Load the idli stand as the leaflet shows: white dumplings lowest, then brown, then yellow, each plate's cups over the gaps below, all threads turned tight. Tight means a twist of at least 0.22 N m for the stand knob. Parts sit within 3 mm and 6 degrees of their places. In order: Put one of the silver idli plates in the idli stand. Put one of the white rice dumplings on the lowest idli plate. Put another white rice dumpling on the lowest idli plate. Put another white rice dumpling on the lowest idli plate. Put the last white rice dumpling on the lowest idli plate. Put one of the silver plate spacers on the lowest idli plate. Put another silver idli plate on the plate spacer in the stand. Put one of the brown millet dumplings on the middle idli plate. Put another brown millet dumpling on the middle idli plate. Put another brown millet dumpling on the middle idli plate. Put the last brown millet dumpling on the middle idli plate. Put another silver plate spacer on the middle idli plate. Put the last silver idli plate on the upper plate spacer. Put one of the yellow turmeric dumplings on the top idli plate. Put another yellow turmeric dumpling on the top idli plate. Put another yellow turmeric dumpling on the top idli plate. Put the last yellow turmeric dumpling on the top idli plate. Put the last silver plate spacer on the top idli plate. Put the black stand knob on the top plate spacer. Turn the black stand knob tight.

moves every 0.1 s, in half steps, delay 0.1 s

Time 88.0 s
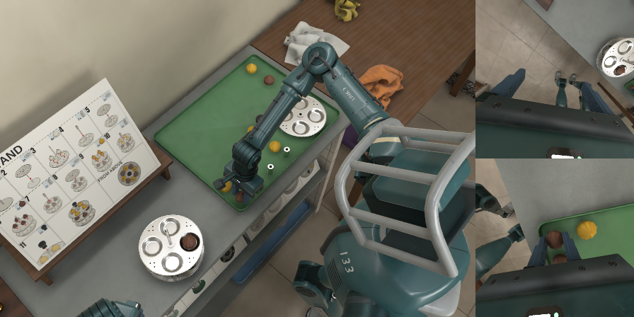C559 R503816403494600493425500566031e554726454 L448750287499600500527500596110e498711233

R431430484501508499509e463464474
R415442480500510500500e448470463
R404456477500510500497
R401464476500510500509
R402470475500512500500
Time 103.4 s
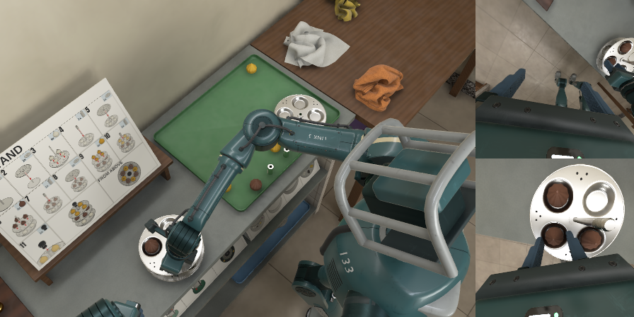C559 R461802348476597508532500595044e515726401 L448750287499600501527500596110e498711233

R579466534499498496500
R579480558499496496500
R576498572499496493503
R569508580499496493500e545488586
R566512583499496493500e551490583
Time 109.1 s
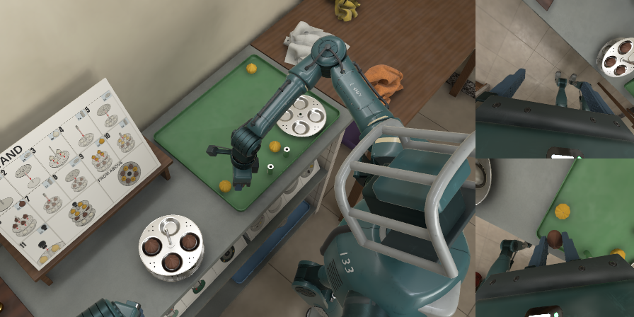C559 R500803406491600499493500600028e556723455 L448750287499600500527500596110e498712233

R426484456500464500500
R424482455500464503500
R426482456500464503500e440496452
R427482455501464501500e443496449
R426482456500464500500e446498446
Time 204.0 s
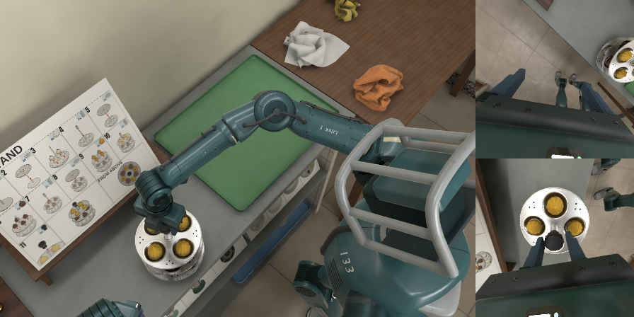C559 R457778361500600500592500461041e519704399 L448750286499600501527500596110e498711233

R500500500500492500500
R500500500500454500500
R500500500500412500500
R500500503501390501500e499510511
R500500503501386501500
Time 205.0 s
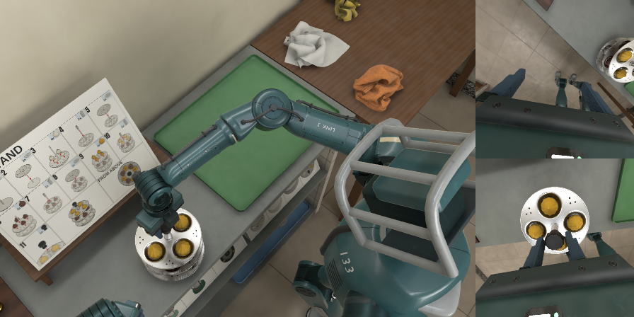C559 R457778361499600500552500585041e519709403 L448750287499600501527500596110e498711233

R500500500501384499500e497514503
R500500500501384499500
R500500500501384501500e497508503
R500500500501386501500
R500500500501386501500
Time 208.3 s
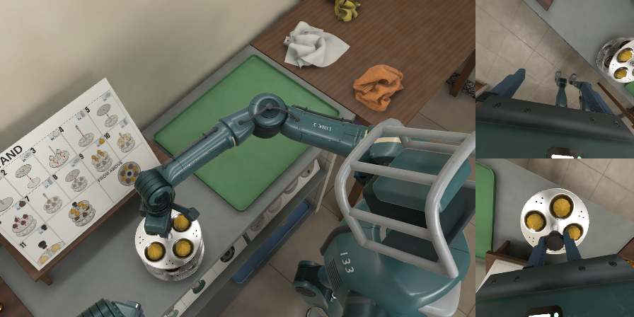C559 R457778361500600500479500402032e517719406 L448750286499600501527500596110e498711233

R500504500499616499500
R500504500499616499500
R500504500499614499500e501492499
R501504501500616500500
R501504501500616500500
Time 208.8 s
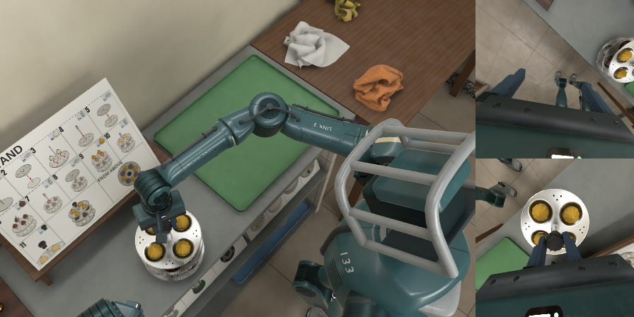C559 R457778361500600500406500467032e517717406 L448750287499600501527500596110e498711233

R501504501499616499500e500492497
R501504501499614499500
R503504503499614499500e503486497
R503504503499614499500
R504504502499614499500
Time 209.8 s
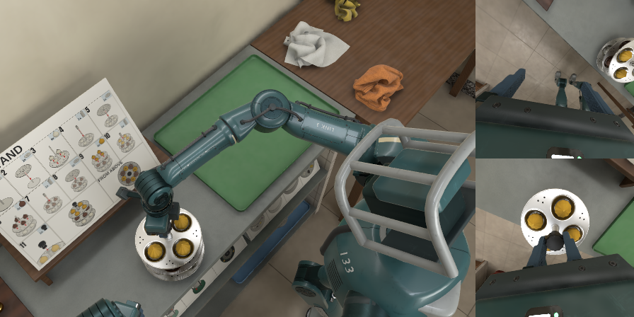C559 R457778361499600500515500599033e518711404 L448750287499600501527500596110e498711233

R504504499499616499500e503486492
R504504499497614500500
R503504497497614500500
R503502497496614498500e500488492
R503502497496616498500
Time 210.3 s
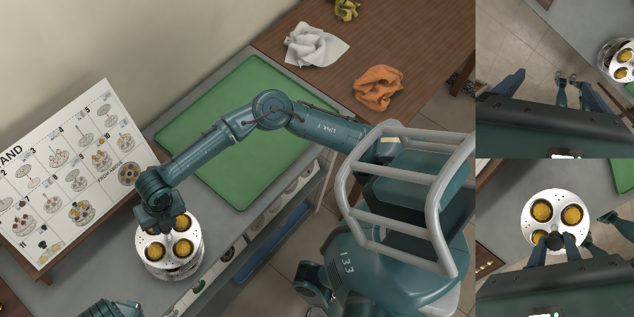C559 R457778362499600501592500538033e519708402 L448750287499600500527500596110e498711233

R503502497499616499500e504482486
R502502496499608499510
R502502496499570499508
hold
R499500501500504500500
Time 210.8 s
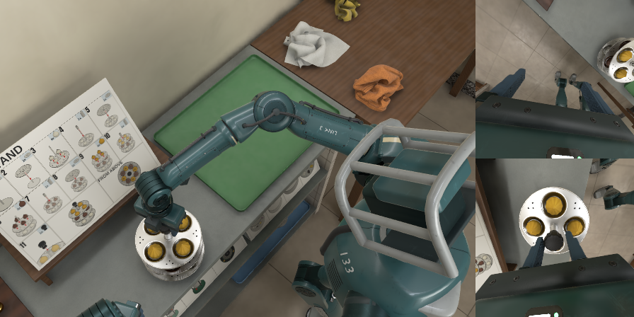C559 R457779361500600500591500460042e519705399 L448750286499600501527500596110e498711233

R500500500500494500500
R500500500500456500500
R500500500501416501500e498506507
R500500503501396501500
R500500500501394501500
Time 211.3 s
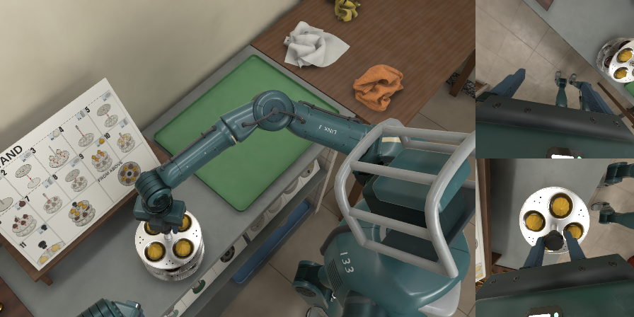C559 R457779361500600500600500496041e519706400 L448750287499600501527500596110e498711233

R500500500501392499500e498514507
R500500500501392499500
R500500500501390501500
R501500501501392501500e498512510
R499500501501392501500
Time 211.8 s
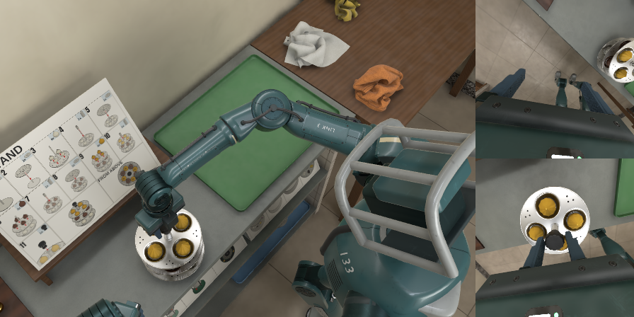C559 R457779361499600500560500580041e518709403 L448750286499600501527500596110e498711233

R499500499501392499500e499512501
R500502500501392499500
R500500500501390501500
R500500500501392501500e500508506
R501500501501392501500
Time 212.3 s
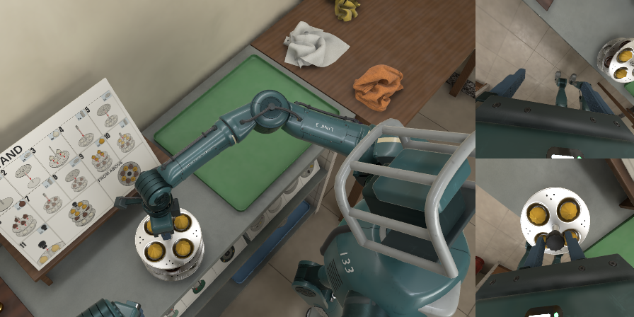C559 R457779361499600500468500595041e518713404 L448750287499600501527500596110e498711233

R500498500503392500500
R500500500501392499500e499512501
R500500500500390500500
R500500500500392500500e500508503
R500500500501392501500
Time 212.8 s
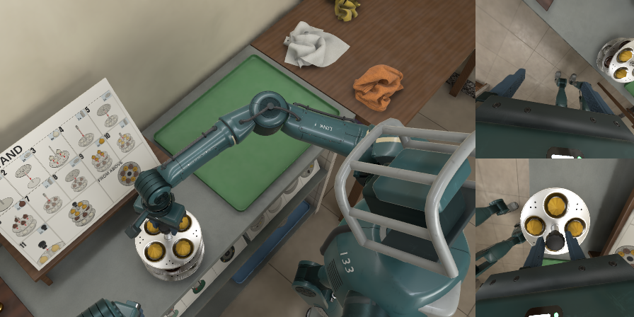C559 R457779361500600500407500537041e518715405 L448750287499600501527500596110e498711233

R500500500501390501500e500502500
R500500500501392501500
R500500500501392501500
R500500500501392501500
R500500500503390500500e500506500
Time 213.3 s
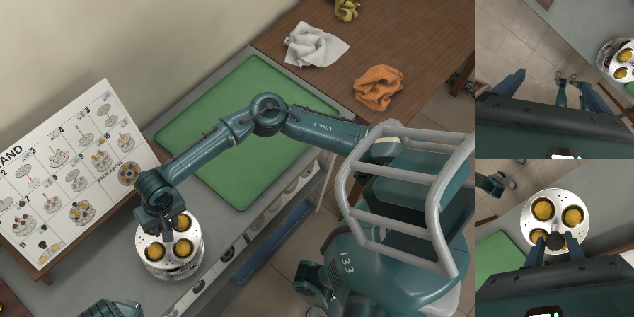C559 R457779361500600500423500436041e517717406 L448750287499600501527500596110e498711233

R500500500501392499500
R500500500500392500500
R500500500500392500500e501502501
R500500500501398501500
R500498500501434501500
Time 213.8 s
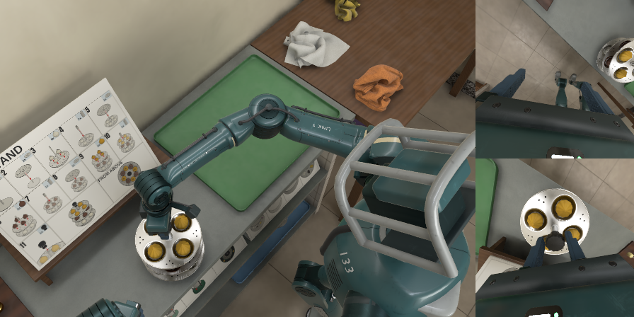C559 R457779361501600500509500400041e517720406 L448750287499600500527500596110e498711233

R500502500500474500500
hold
R500500500500500500496
hold
R500498500500500500496
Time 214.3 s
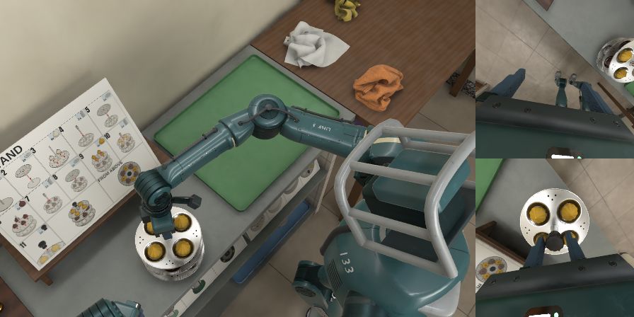C559 R457779361500600500529500404036e517720406 L448750287499600501527500596110e498712233

R500500500500500500496
hold
R500500500500500500496
hold
R500500500500500500496
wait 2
R500502500500546500500
R500502500500590500500e501492499
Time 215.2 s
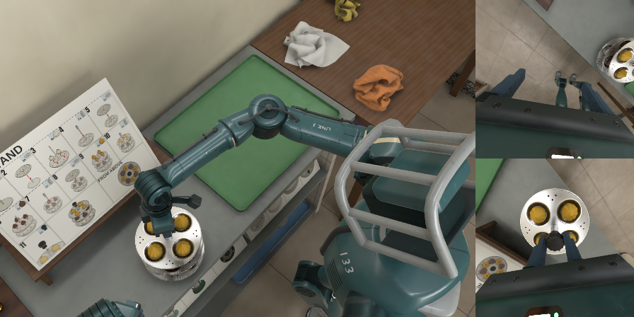C559 R457778361500600500529500404033e517720406 L448750287499600501527500596110e498712233

R500504500499610499500
R500504500497612500500
R500504500497614500500e500492500
R500506500499614499500
R500506500499612499500
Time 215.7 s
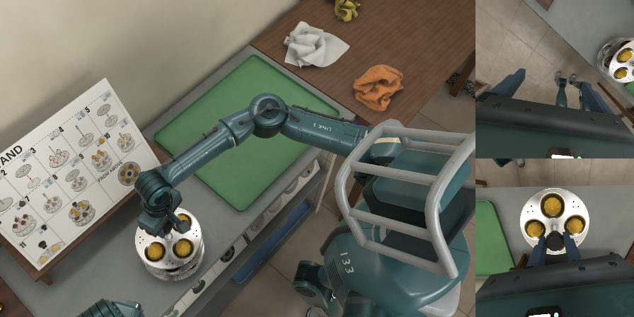C559 R457779361500600500442500418033e517718406 L448750287499600501527500596110e498712233

R501506501499612499500
R501508501499614499500e500494500
R501508501499614499500e500488497
R501508501500612497500e502490496
R501510501500612497500e502494496
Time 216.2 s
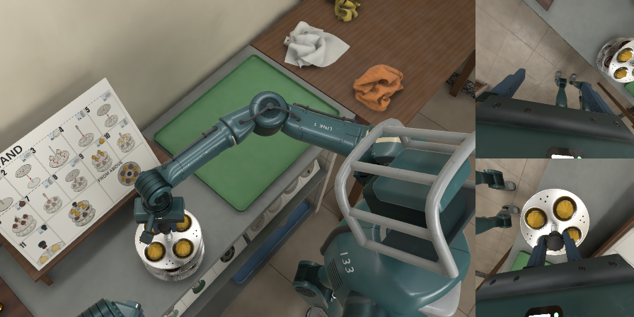C559 R457779361499600499400499505032e518716406 L448750286499600501527500596110e498711233

R501510501499614499500e500494497
R503510503499612499500e501492499
R504510502497612497500e500492497
R504510502497612497500
R503510500497612497500
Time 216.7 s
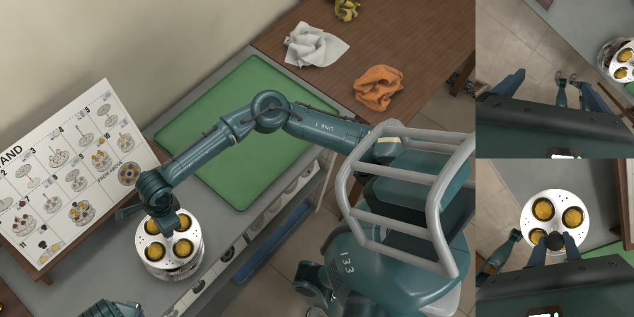C559 R457779361499600500451499587033e518713405 L448750286499600501527500596110e498711233

R503508500497614497500e499494493
R504508499497612497500e499492493
R504508499499612499500e499490493
R504508499499612499500e500488492
R503508497497608497500e500492492
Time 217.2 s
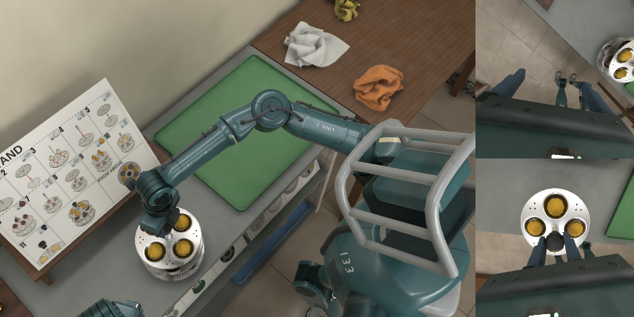C559 R457779361499600500547500588033e518710403 L448750287499600501527500596110e498711233

R503508497497598497500e500492492
R503508497499586499500e502492493
R503508497499568499500e500494494
R503508497499552499500e500498497
R503508497499548499500e500498497
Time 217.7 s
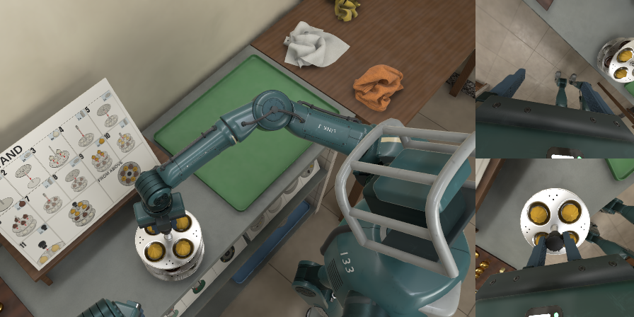C559 R457779361499600501597500526033e519707401 L448750286499600500527500596110e498711233

R503508497499546499500e500496494
R503508497499546499500
R502508496499548499500
R500508497499548499500
R501508499499548499500
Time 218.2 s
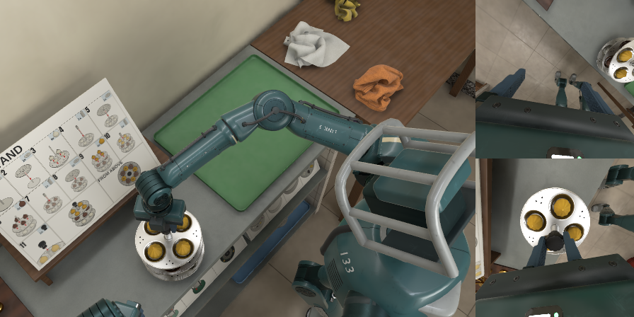C559 R457779361499600500599501485033e519706400 L448750287499600501527500596110e498711233

R501506499499548499500
R501506499499546499500
R503506500501530499500
hold
hold
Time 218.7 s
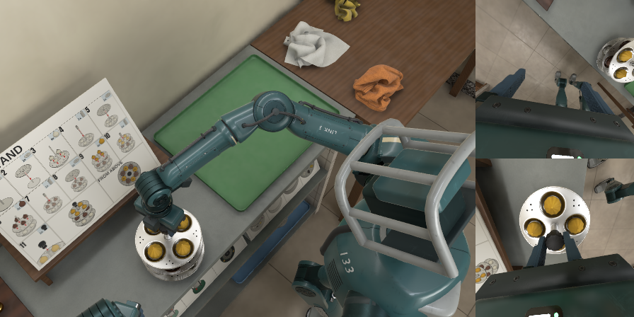C559 R457779361499600500586501450033e519705399 L448750286499600501527500596110e498711233

R503504500499500499500
hold
hold
R503504500500514497504e502494493
R503504500500528497500
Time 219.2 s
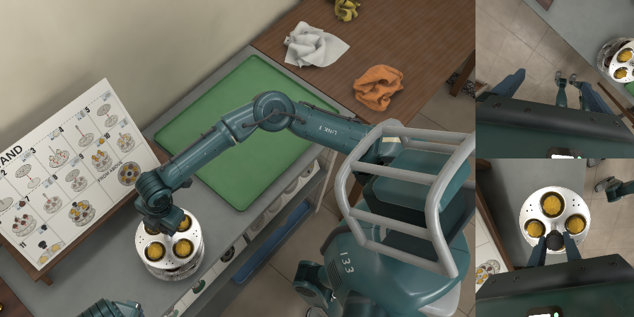C559 R457779361499600500586501449033e519705400 L448750287499600501527500596110e498711233

R503504500499534499500
R503504500499532499500
R501504499500522500500
hold
hold
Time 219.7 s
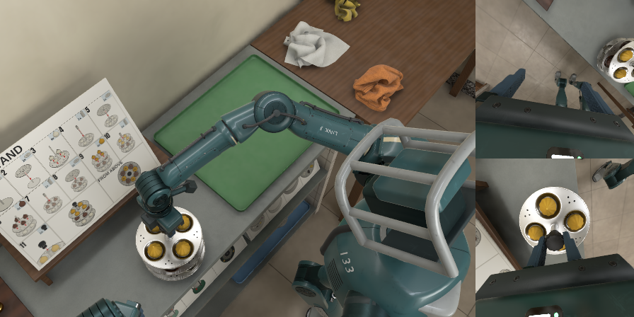C559 R457779361500600500572500431033e519704398 L448750287499600500527500596110e498711233

hold
R500504500499502499510
R500504500499500499508
R500502500500500500500
hold
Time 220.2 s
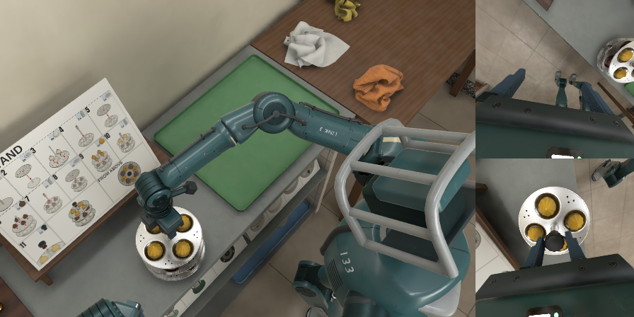C559 R457780361500600500571500430040e519704398 L448750287499600501527500596110e498711233

R500500500500476500500
R500500500500432500500
R500500500501398501500e498510510
R500500500501386501500
R500500500501384501500
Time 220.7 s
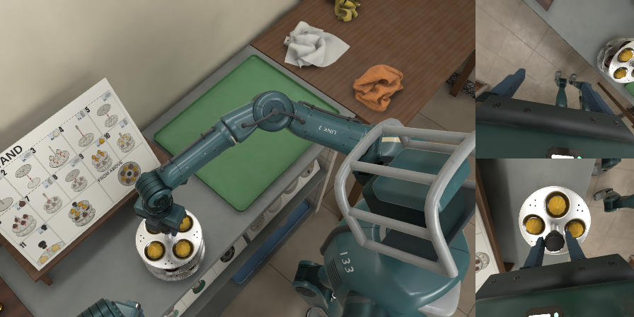C559 R457780361500600500593500464040e519706400 L448750287499600500527500596110e498711233

R500500500501386499500e498516510
R500500500503386500500
R500500500501384501500e498510507
R500502500500384500500
R499500501500384500500
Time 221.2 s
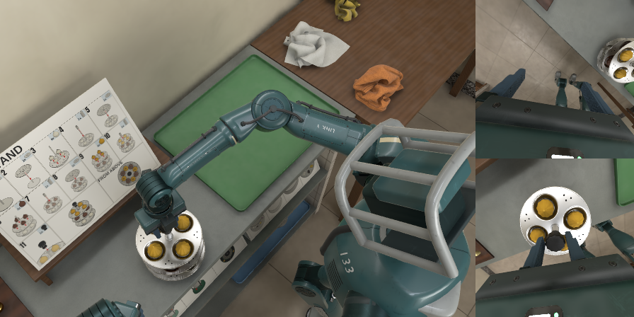C559 R457780361499600500572500570040e518709402 L448750286499600501527500596110e498711233

R500500500503386500500e498514507
R500500500501384501500
R501500499501386501500e498506504
R501502501501384499500
R500500500503384500500
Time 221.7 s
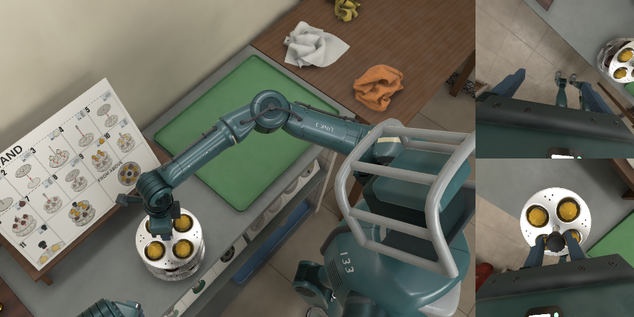C559 R457780361499600500478500597040e518713405 L448750287499600500527500596110e498711233

R500502500501384501500e498510504
R500500500501384501500
R499500501500384500500
R500500500501384499500e500508500
R500500500501384501500
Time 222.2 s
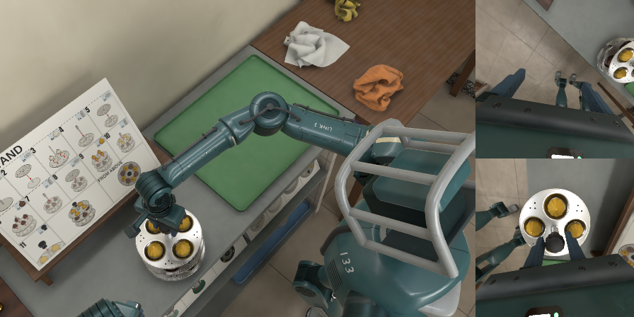C559 R457780361500600499409500541040e517716406 L448750287499600501527500596110e498711233

R500500500501384501500
R501500501501384501500e497508503
R500500500501384501500
R500500500501384501500
R500502500501384499500e499510499
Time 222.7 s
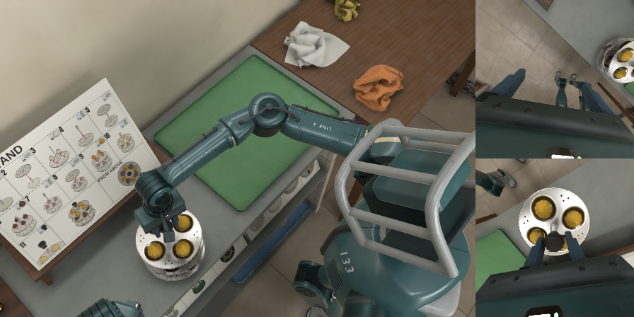C559 R457780361500600500418500442040e517718406 L448750287499600501527500596110e498711233

R500500500503386500500
R500500500501384501500e500500500
R500500500500384500500
R499500501500410500500
R500500500500454500500
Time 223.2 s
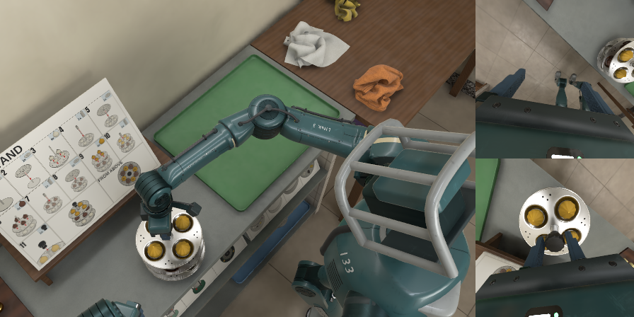C559 R457780361501600500517500401040e517720406 L448750287499600501527500596110e498712233

R500500500
hold
R500500497500500500495
hold
R500500500500500500495
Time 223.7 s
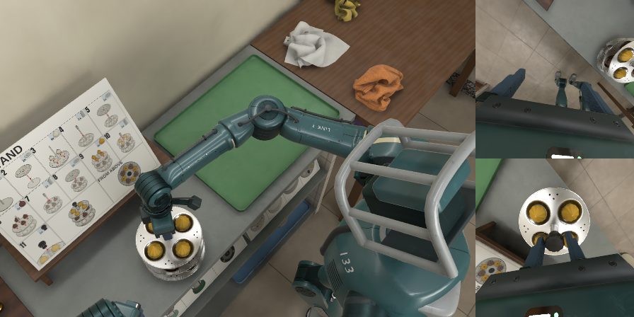C559 R457780361500600500528500404036e517721406 L448750287499600501527500596110e498711233

R500500500500500500495
hold
R500500500500500500495
hold
R500500500500500500495
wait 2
R500504500
R500508500500504500500
R500508500500518500500
R500508500500534500500
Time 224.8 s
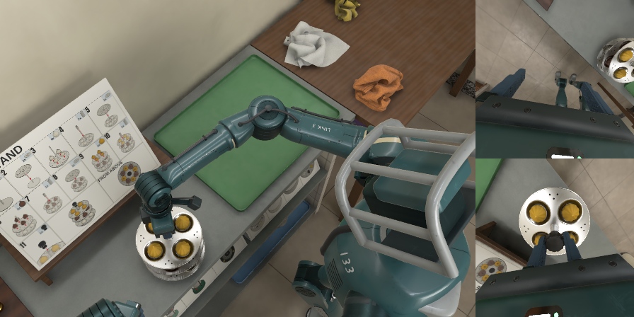C559 R457780361500600500527500404033e517721406 L448750287499600501527500596110e498711233

R500508500499542499500
R501508499499546499500e499498499
R501506499500546500500e500496500
R501506499500546500500
R500506500500546500500
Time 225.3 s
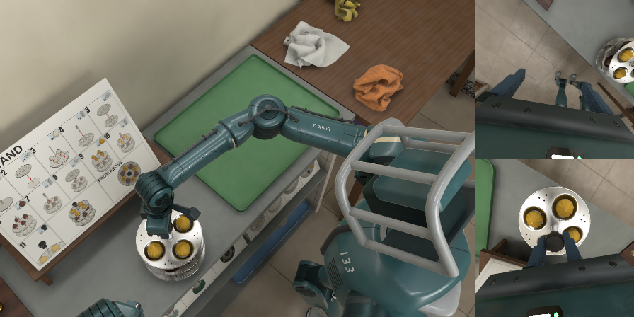C559 R457780361500600500492500400033e517720406 L448750287499600500527500596110e498711233

R500506500499546499500
R500504500499546499500e500494497
R500504500499544499500
R500504500500530500500
hold
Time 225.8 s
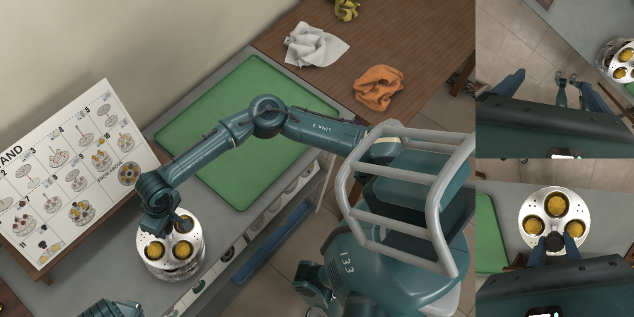C559 R457781361500600500457500410033e517719406 L448750286499600501527500596110e498712233

hold
hold
R500504500500520500500
R500504500500536500500
R500504500500544500500
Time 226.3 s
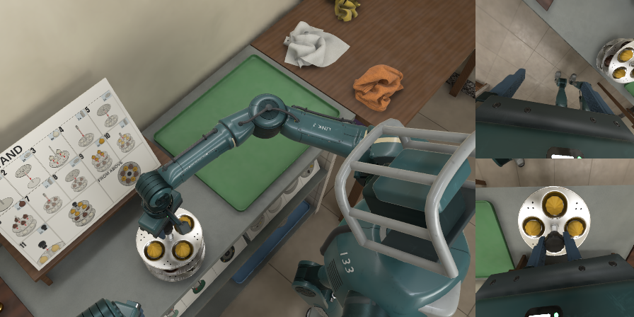C559 R457781361500600500448500415033e517719406 L448750287499600501527500596110e498711233

R500502500500546500500
R500502500499546499500
R499502501500546497500e500492494
R499502501500546500500
R500502500500546500500
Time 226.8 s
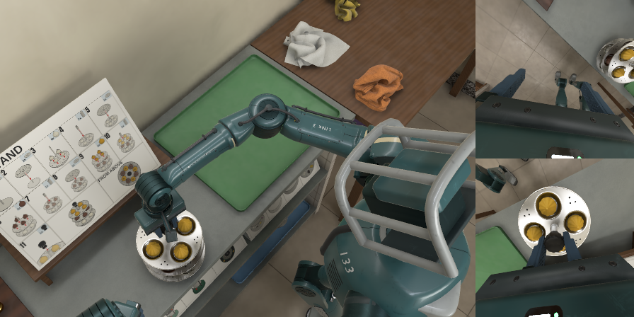C559 R457781361501600499422500437033e517719406 L448750287499600500527500596110e498711233

R500502500500544500500
R500502500500540500500
R500500500500528500500
hold
hold
